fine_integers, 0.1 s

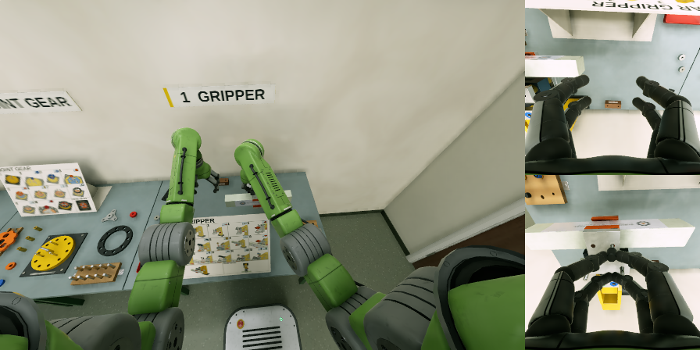R 587 -11 1070, 25 -3 -97, 1 100 -3, 8, tips 18 -13 145, 18 11 145, -18 4 146, -18 -6 146. L 584 196 1083, 2 1 -100, 1 100 1, 67, tips 18 41 147, 18 -41 147, -18 -41 147, -18 41 147. Base. Camera 112 -6 1686, 65 -6 -76, -9 -100 0
58657,-1081,107036,144,28886,-484,806,1801,-1277,14548,1842,1129,14525,-1842,368,14568,-1842,-583,14551,58393,19645,108279,146,31223,81,6652,1829,4122,14696,1842,-4130,14672,-1842,-4126,14679,-1842,4054,14690,0,0,0

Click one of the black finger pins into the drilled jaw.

58677,-1108,106461,147,28878,-472,0,1808,936,13382,1842,-1971,12726,-1842,-2836,12368,-1842,2571,12502,58393,19646,108275,146,31220,97,6630,1829,4122,14700,1842,-4149,14627,-1842,-4146,14633,-1842,4046,14697,17,-4,0
